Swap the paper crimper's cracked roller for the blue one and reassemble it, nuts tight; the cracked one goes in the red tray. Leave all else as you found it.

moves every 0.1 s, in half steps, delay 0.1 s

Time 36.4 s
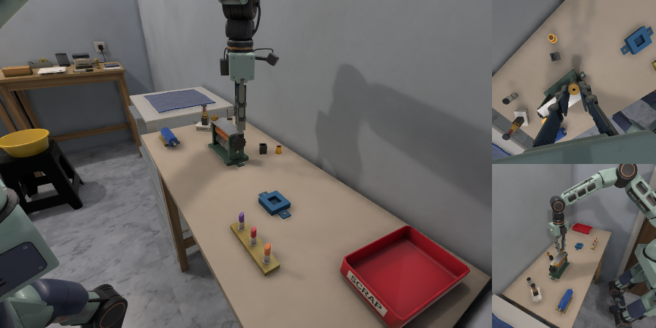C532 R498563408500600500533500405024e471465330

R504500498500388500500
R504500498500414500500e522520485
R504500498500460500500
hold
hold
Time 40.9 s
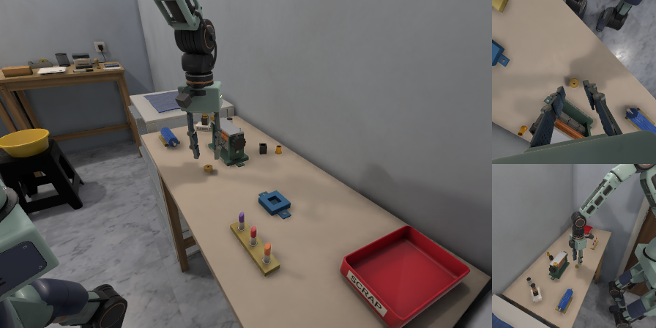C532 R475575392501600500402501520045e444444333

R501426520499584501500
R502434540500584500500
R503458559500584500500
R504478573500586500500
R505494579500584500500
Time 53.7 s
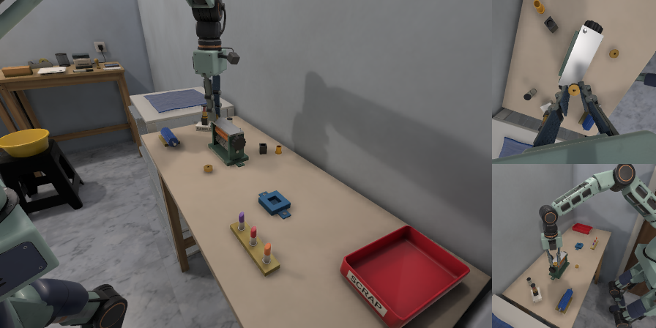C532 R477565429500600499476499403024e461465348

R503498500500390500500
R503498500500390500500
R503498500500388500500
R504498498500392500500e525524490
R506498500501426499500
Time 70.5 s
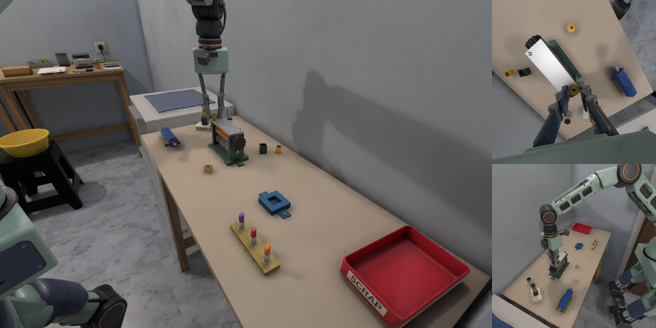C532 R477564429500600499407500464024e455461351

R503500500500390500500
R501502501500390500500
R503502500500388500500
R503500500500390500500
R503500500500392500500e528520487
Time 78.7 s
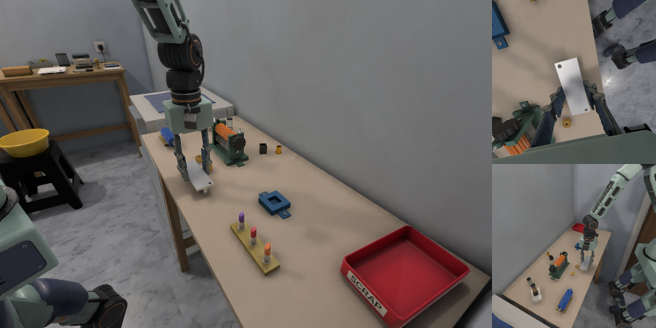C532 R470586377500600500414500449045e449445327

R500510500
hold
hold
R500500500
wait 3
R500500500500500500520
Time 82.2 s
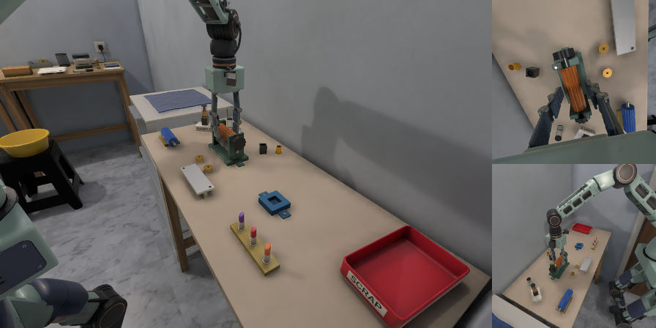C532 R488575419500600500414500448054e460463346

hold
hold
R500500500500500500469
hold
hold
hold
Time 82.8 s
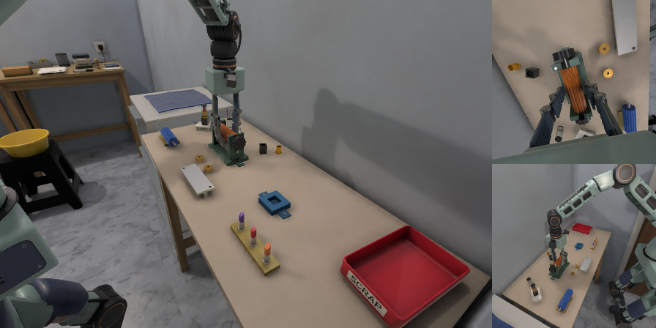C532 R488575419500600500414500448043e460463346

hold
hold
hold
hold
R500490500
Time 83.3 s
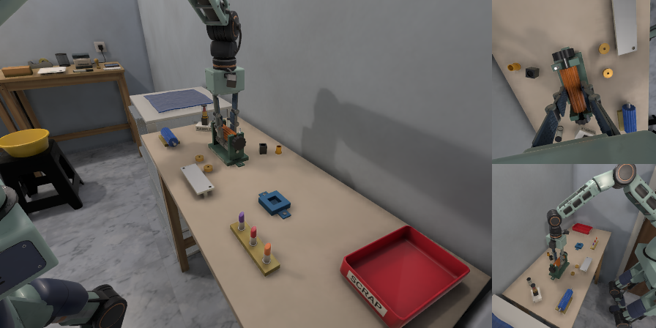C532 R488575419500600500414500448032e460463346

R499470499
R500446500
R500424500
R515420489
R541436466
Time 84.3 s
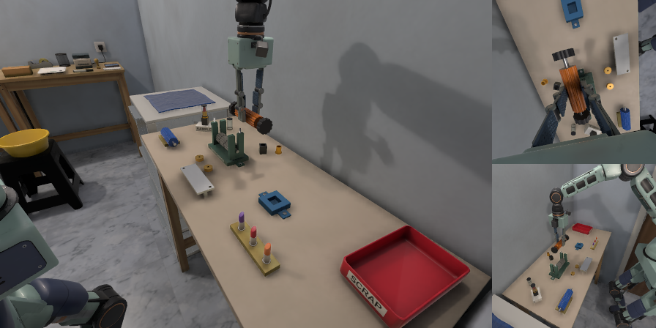C532 R507556403500600500414500448032e461456334

R583512434
R570536445
R549568463
R529590480e535540497
R511600491
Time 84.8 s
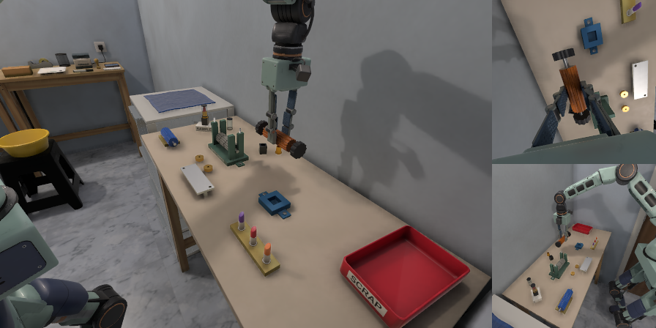C532 R525567389499600500414499448032e469462328

R501588499
R499570501
R499548501
R499530501
R499516501
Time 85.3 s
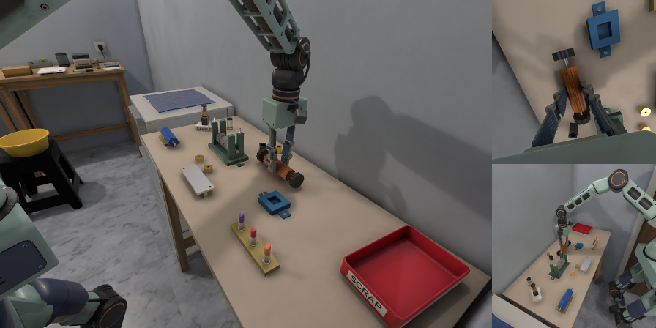C532 R526588388500600500414500448032e476472331

hold
hold
R500498500
hold
hold
hold
R500500500500500500519
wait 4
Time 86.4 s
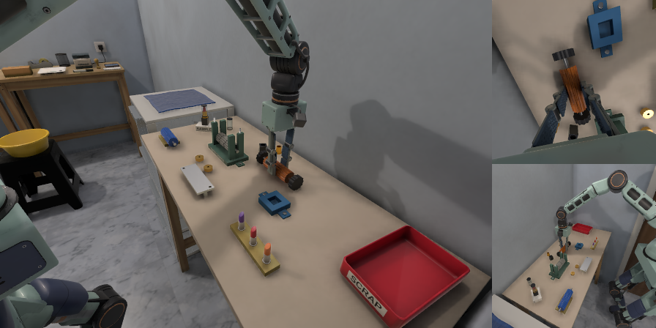C532 R526588388500600500414500448032e476473331

hold
hold
hold
hold
hold
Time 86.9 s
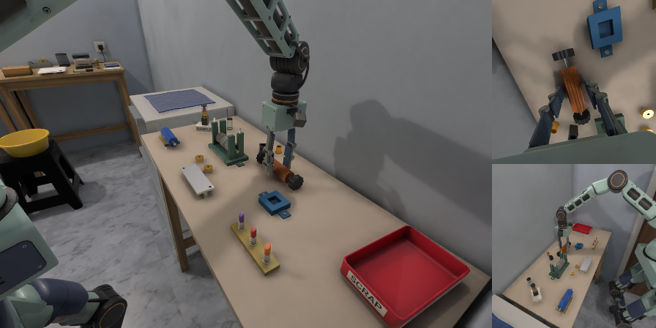C532 R526588388500600500414500448052e476473331

hold
R500478500500500500503
R499450499
R499422499
R497408500
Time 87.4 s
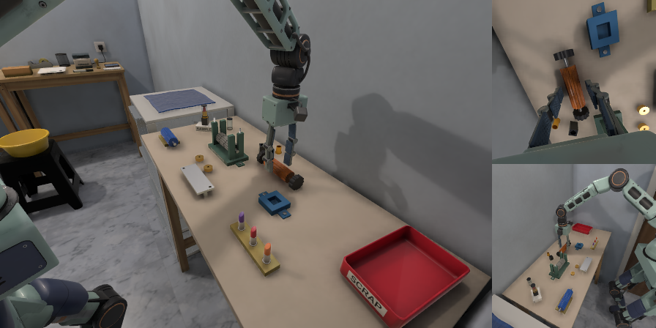C532 R525581388500600500414500448055e474468329

R489404509
R474412520
R451434537
R432462552
R423486560
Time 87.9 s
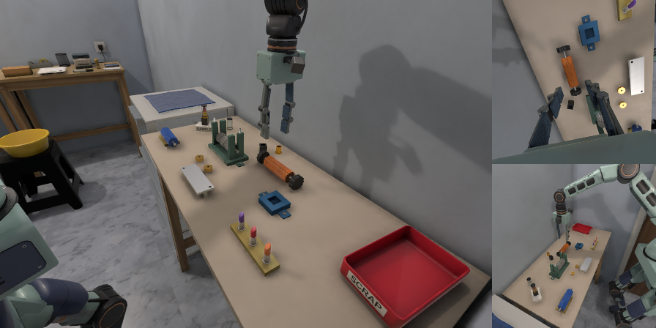C532 R520559393500600500414500448055e466459329

R420496563
R419500564
R419500564
R421508561e483502531
R427522558
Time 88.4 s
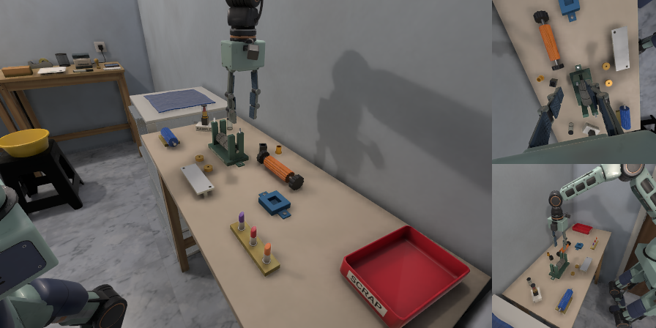C532 R498558410500600500414500449055e458456338

R454554537
R481584515
R499592501
R501584501
R500562500
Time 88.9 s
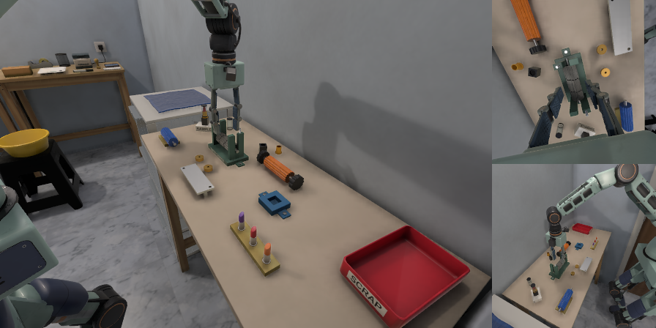C532 R488574419500600499414500448055e459462346

R500540500
R500518500
hold
hold
hold
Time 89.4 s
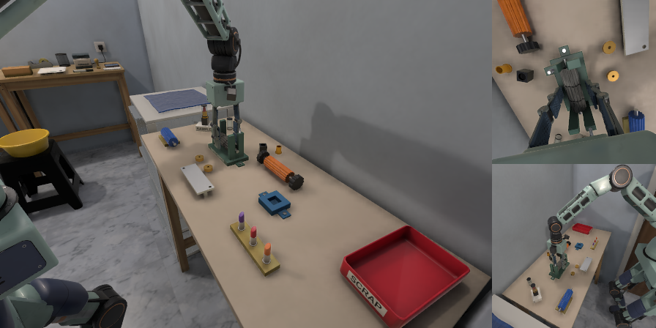C532 R488583419500600500414500448055e462466349

R500500500500500500468
hold
hold
hold
hold
hold
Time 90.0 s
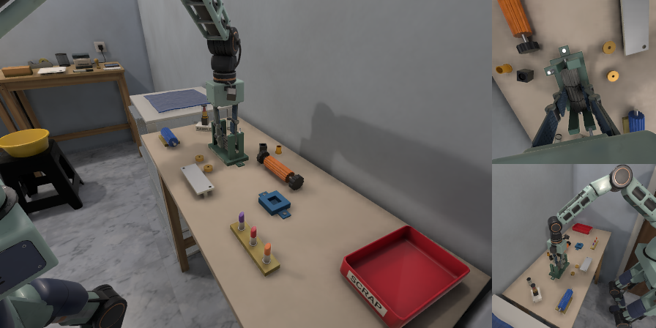C532 R488583419500600500414500448033e462466349

hold
hold
R500496500
R500476500
R501452499
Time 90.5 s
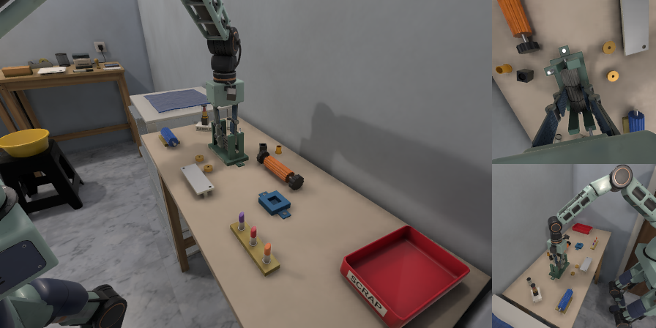C532 R488583419500600500414500448032e461466349

R501436499
R500430500
R500418500
R505414491500502500500
R525430466500512500500
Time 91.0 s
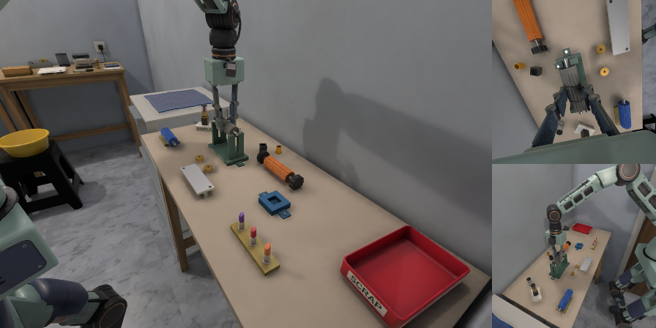C532 R488564418500600500414500449032e456457343

R549456439500524500500
R563482420499532501500
R567494415500534500500e513488453
R567500415500534500500
R570500412500534500500
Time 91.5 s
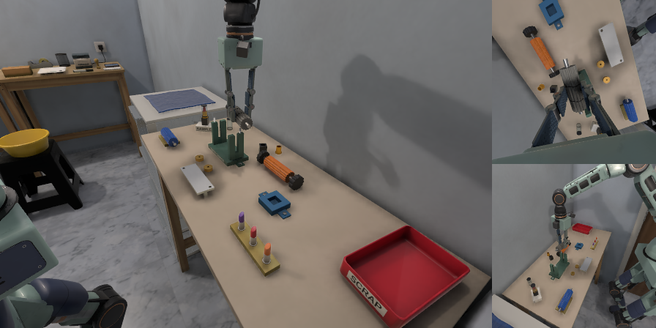C532 R502556400500600500404500472032e457452330

R570500412499534501500
R569498414499534499500
R569498414499532499500
R567500413499532499500
R569500414500534500500
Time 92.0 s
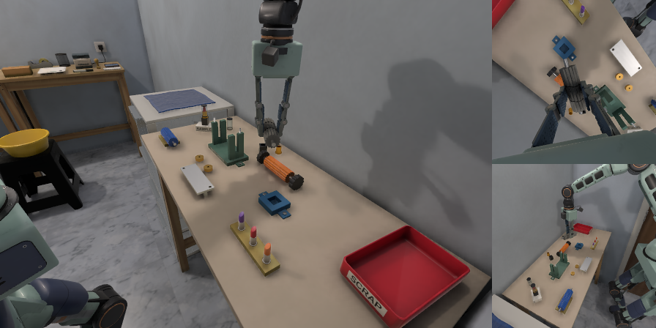C532 R519555378500600500400500500032e459451323

R570498415500534500500
R569498414499534499500
R569500411499534499500
R567500415500532500500
R567498415500532500500
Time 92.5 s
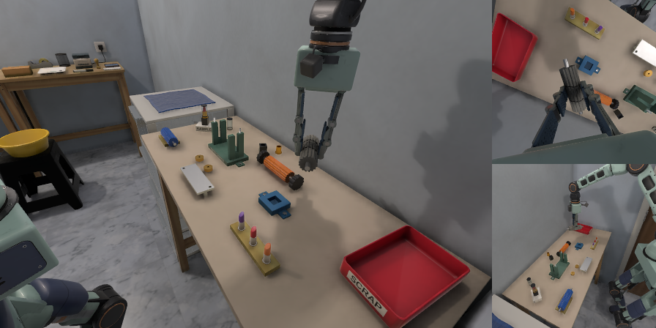C532 R538556354500600500405500532032e465454315

R569500414499534499500
R569500414500534497500
R569500414501534499500e536538468
R567500413500534500500
R567512415499532499500
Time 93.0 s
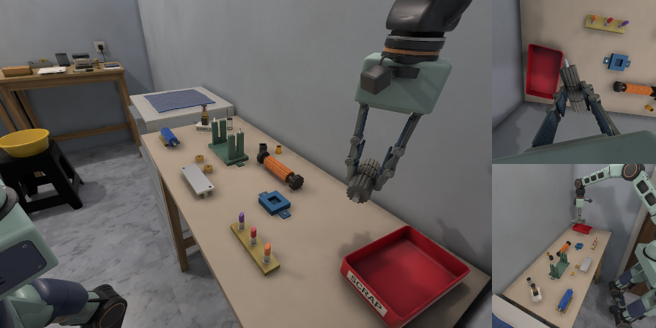C532 R556556330500600500420500561032e474463308

R564528423499532499500
R550556438499534499500
R536578457500534497500
R518574476500534497500
R507556493500532500500
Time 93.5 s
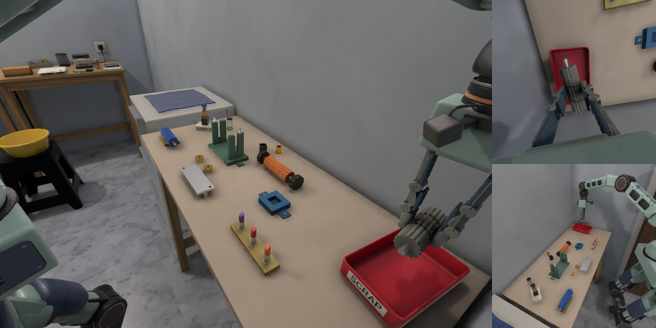C532 R571567311500600500443500582032e485479303

R500530500500520500500
hold
hold
hold
hold
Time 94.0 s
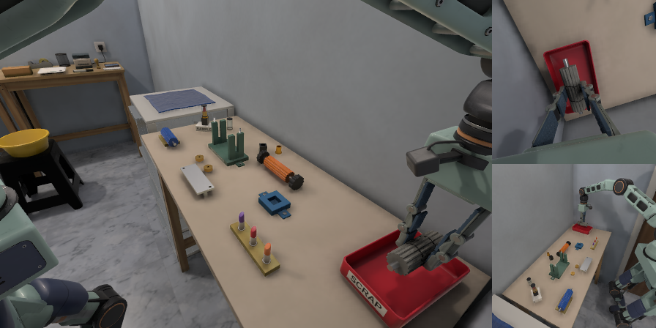C532 R572575310500600500457500590032e486483303

R499522501
R498544506
R499554504
R500544503
R500534500
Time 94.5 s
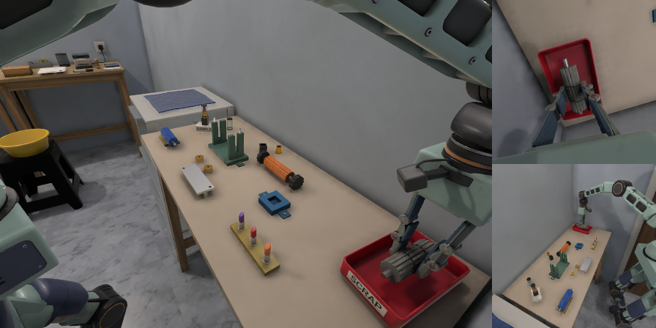C532 R571583311500600500456500590032e488486304

R500522500
R499512499
hold
hold
R500500500
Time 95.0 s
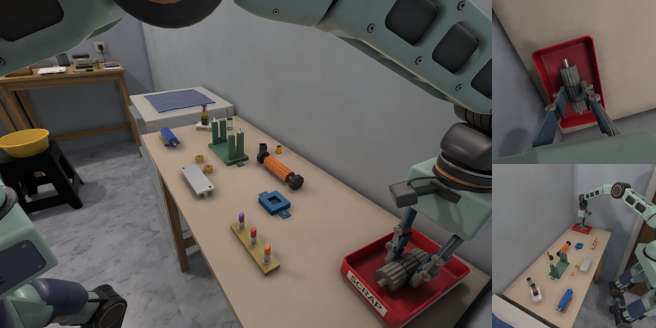C532 R571588311500600500456500590032e489488304

hold
hold
hold
R500500500500500500514
hold
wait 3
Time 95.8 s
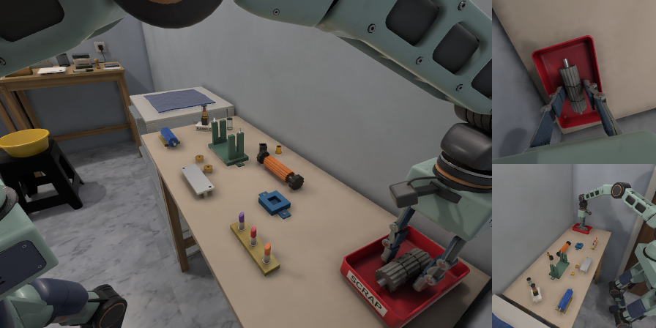C532 R571588311500600500456500590047e489488304

hold
R500478500500500500507
R500450500
R500420500500492500500
R496404502500484500500
R482402514500480500500
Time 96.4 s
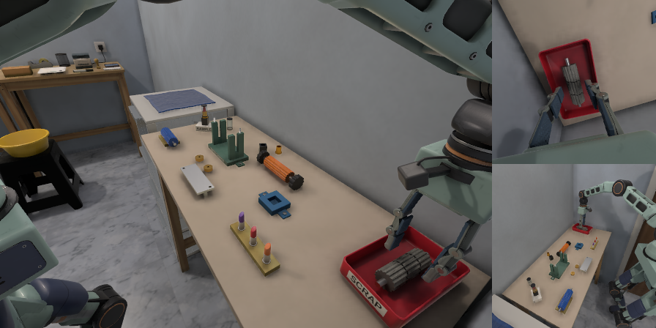C532 R571578311500600500454500589053e487484304

R466410529500478500500
R448440550499476501500
R432466565499476501500
R423488571501478501500
R419496573501478501500
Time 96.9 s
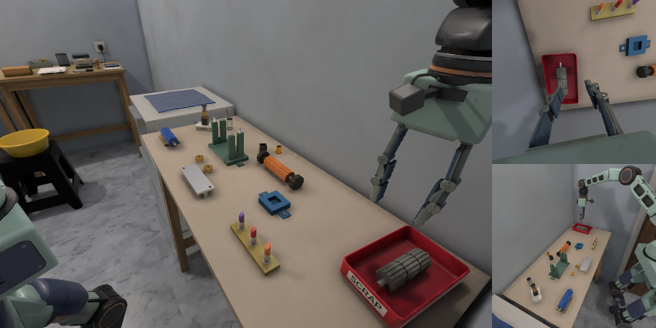C532 R561558321501600499437501578053e476465306

R419500573499476501500
R422500573499476501500
R422500573501478501500
R421500571501478501500
R421500571499476501500e467474513
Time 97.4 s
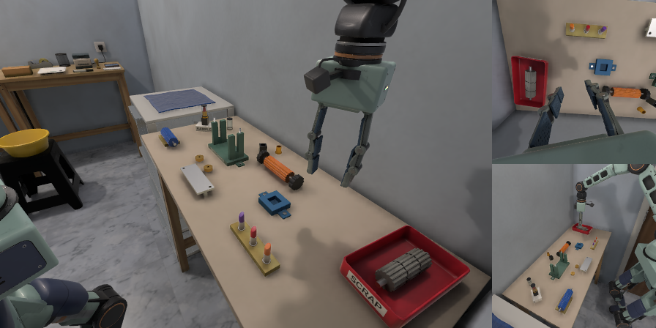C532 R537558343501600500420501560053e461450313

R422500573499476501500e468478515
R423500571501478501500
R421500574501478501500
R421500571501478501500
R419500573500476503500
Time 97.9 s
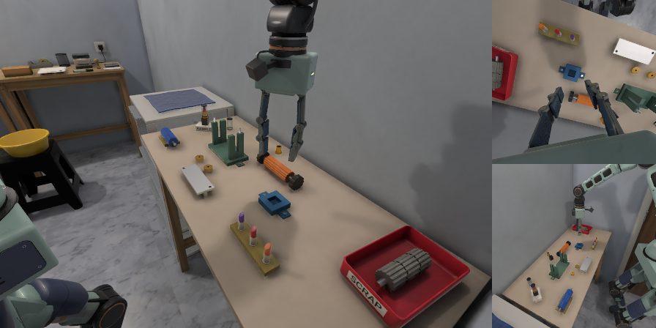C532 R518558361501600500410501544053e453445317

R421500571499476501500
R422500573500478500500
R423500571501478501500
R421500571501476501500
R421500571500476500500
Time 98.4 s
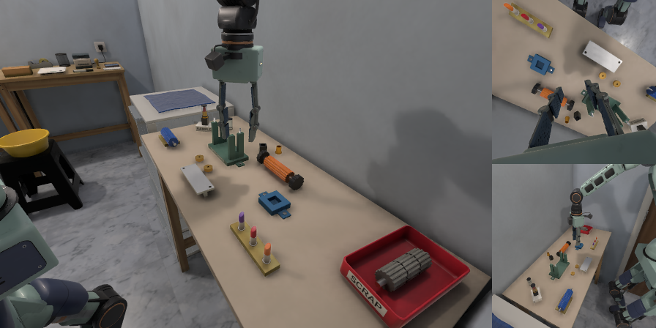C532 R496558381500600500403500523053e446442324

R422500573500478500500
R422500573500478503500
R423500571500478503500
R421500571501476501500e496510531
R421500571501476499500
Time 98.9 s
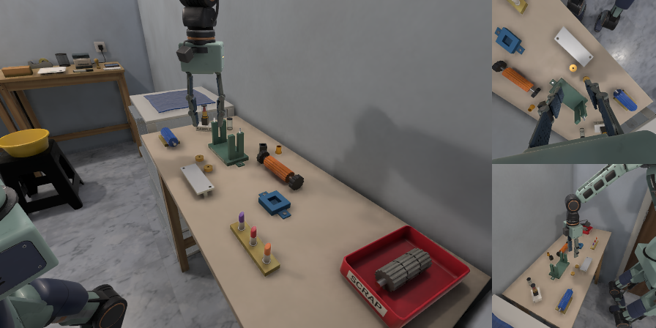C532 R475558401500600500400500501053e442443333

R423500571500478500500
R421500574501478501500
R422500573501478501500
R421500571501476501500
R422506573500476500500
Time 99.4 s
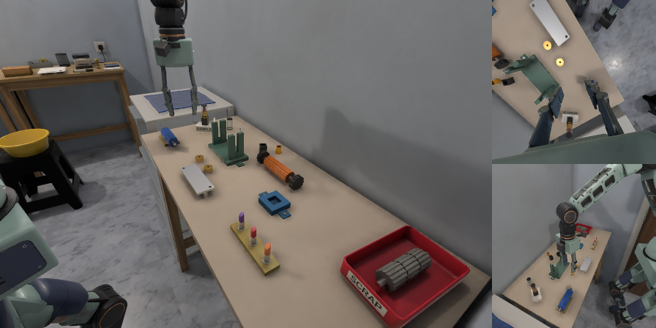C532 R453558421500600500402500479053e440447344

R428516569500478500500
R441546554501478501500
R461572535503478500500
R481572518503476500500
R496554504501478501500
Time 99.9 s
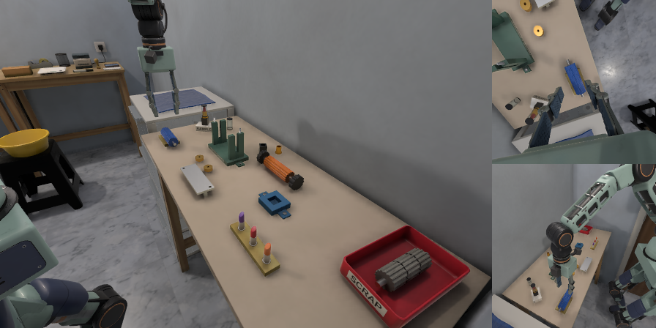C532 R436567438500600499409500458053e438457360

R501528499501488501500
hold
R500500500
hold
R500504500
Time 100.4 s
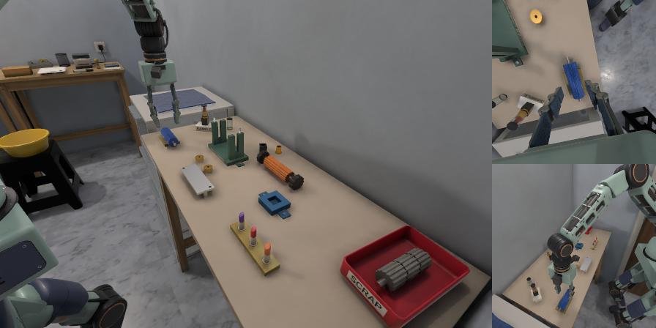C532 R435574438500600500414500449053e439460362

R500518497
R500534494e510514509
R498546496
R499548499
R500540500
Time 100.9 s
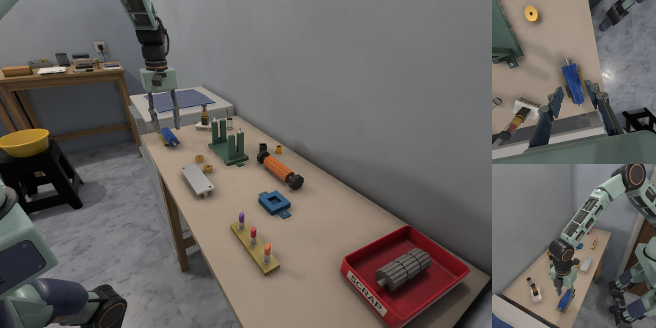C532 R435582437500600500414500449053e441464365

R500528500
R501514499
hold
hold
R500500500500500500469
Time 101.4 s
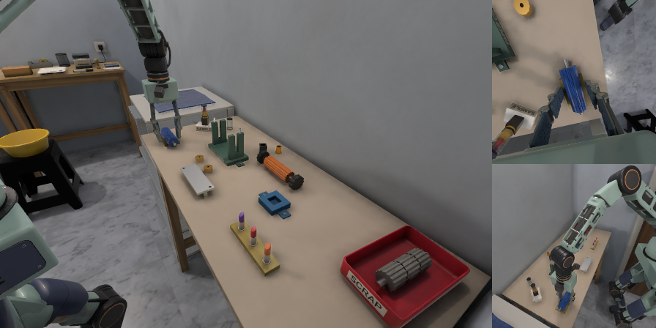C532 R435588437500600500414500449053e441465366

hold
hold
hold
hold
hold
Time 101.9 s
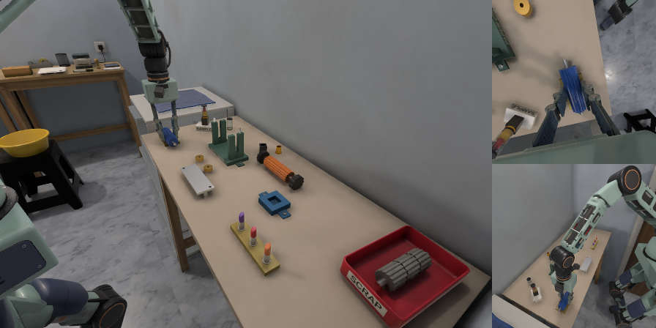C532 R435588437500600500414500449033e441465366

R500496500
R500478500
R500456500
R500430500
R500412500500498500500
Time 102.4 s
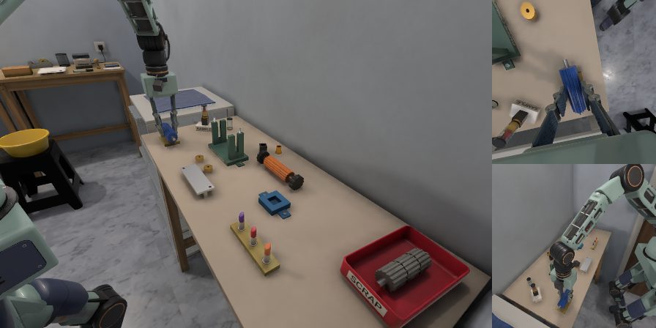C532 R435579437500600500414500449032e440461363

R505400497
R518404492
R543422485
R572446476
R588472471
